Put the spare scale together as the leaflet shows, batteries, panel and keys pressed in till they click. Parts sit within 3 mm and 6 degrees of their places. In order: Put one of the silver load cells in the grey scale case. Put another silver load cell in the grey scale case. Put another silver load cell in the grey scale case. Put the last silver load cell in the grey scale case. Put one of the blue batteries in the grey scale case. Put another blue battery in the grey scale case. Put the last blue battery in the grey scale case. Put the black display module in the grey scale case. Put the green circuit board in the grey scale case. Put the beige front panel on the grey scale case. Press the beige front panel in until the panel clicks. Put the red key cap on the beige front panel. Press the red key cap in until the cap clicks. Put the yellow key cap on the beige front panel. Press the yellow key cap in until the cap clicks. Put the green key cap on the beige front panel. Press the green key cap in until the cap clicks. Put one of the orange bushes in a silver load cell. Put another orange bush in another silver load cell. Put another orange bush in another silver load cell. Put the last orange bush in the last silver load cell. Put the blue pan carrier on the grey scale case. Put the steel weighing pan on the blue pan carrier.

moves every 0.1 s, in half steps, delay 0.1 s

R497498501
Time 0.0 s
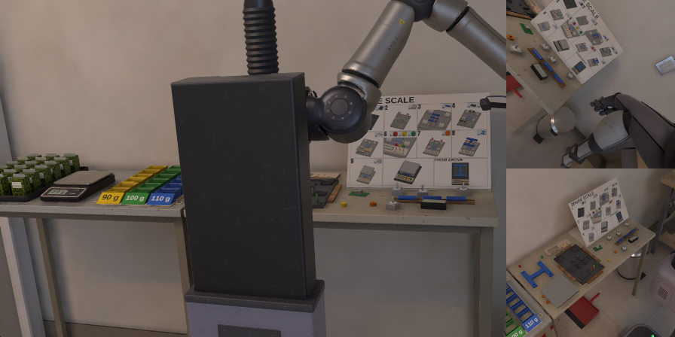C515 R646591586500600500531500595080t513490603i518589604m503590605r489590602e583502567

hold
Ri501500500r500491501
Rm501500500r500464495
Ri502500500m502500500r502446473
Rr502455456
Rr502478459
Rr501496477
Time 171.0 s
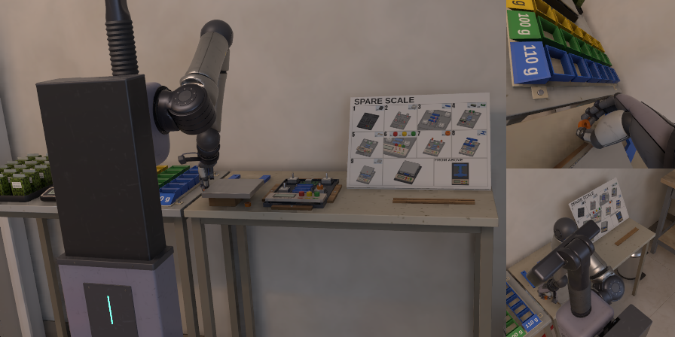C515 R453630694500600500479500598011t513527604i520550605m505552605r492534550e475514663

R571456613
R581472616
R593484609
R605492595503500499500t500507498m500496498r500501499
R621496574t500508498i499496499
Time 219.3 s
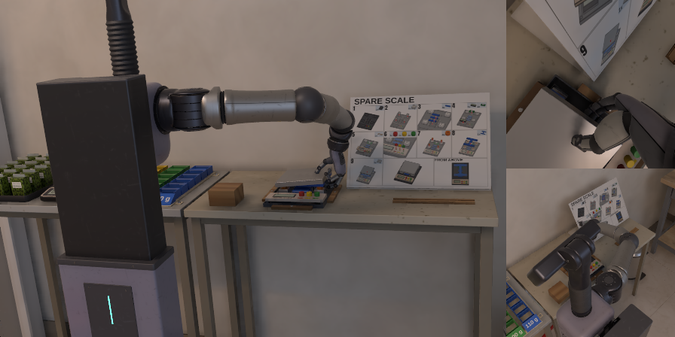C515 R545629691432561541553579468034t513514605i519562605m505561605r492534555e528560616

R535490478t500504500
R538480475t500505500
R538456475t500505500
R536432476t500504500
R532408479t500501500
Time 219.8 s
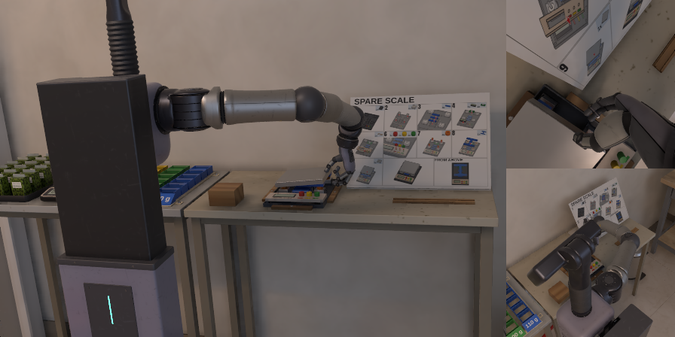C515 R552626687432561541552579468030t513519605i519562605m505561605r492534556e528559615

R528398481t500499500
R518418487t500498500
hold
hold
hold
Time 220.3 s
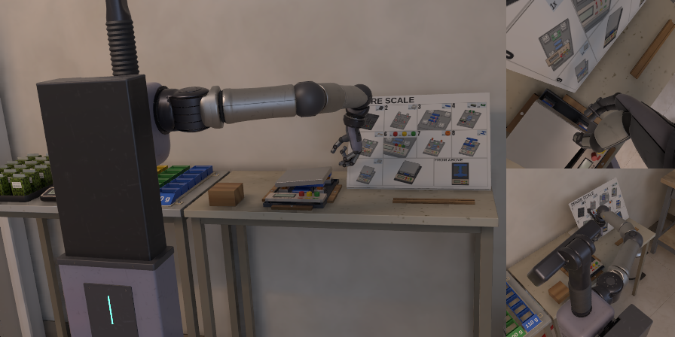C515 R556611684432561541553579468031t513518605i519562605m505561605r492534556e529555612

hold
R498498499
R495498502499498497500t500496500i500504500m500504500
R479494509493496487500t500487500i500512500m500513500
R458488518487494473500t500481500i500518500m500519500
R440486527482494461500
R430488533481492456500
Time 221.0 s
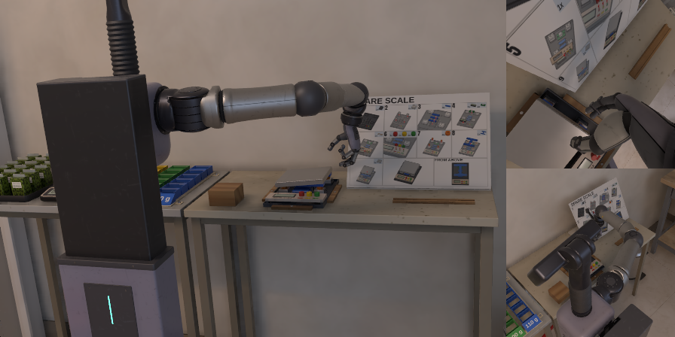C515 R554610685435566538557575467051t513508605i520572606m505572606r492534556e529555611

R426490535480492453500
R426492537480492453500
R424494536480492453500e498496542
R424494536480492453500e495496552
R422496535478492452500e491492563
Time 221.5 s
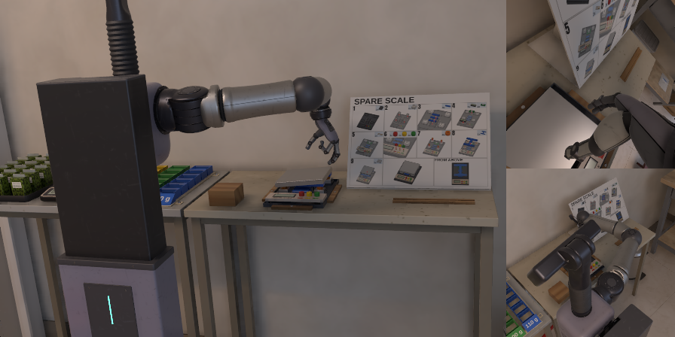C515 R542610691457587525578549462069t513498605i519580605m505580605r492534556e528552614

R425496534478492452500
R425500534478490452500
R425504534478490452500
R427512534478490452500
R428520532480492453500
